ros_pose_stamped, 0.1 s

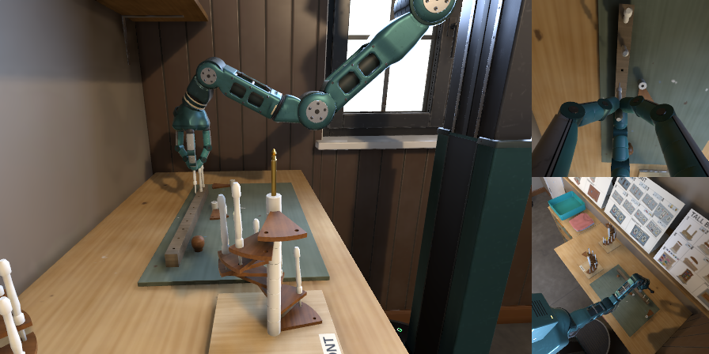R 639 -30 137, 0 2 -100, -90 44 0, 1, tips 0 -10 151, 6 3 152, -8 5 152. Base. Camera 473 779 337, -3 -96 -28, -100 3 -1
pose: {position: {x: 0.6393, y: -0.0300, z: 0.1367}, orientation: {x: -0.531, y: 0.847, z: 0.007, w: 0.006}}
gripper: {position: 0.0010}
thumb: {thumb_x: 0.0000, thumb_y: -0.0100, thumb_z: 0.1514}
index: {index_x: 0.0060, index_y: 0.0034, index_z: 0.1518}
middle: {middle_x: -0.0083, middle_y: 0.0048, middle_z: 0.1520}
base: {forward: 0.0000, left: 0.0000, turn_left: 0.000}

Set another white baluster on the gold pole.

pose: {position: {x: 0.6405, y: 0.0192, z: 0.1463}, orientation: {x: -0.557, y: 0.830, z: 0.023, w: 0.022}}
gripper: {position: 0.0000}
thumb: {thumb_x: 0.0000, thumb_y: -0.0029, thumb_z: 0.1476}
index: {index_x: -0.0041, index_y: -0.0020, index_z: 0.1457}
middle: {middle_x: 0.0019, middle_y: -0.0017, middle_z: 0.1458}
